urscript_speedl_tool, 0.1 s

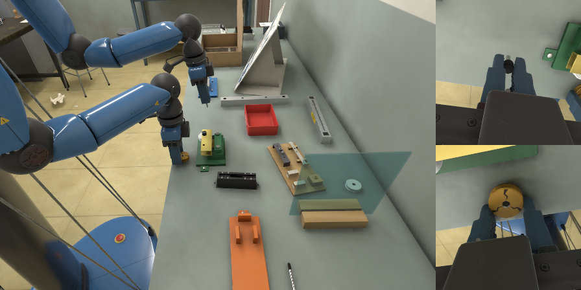R -141 523 589, 0 100 0, 1 0 -100, 36. L -57 431 770, 15 99 1, 1 0 -100, 12. Base. Camera 538, -2 64 77, 100 4 0

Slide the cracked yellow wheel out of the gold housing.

speedl(in_tool([0.000, 0.000, 0.000, 0.00, 0.00, 0.00]), a=5) # right
rq_move(185) # right
speedl(in_tool([0.000, 0.000, 0.000, 0.00, 0.00, 0.00]), a=5) # left
rq_move(255) # left
set_base([0.000, 0.000, 0.00])
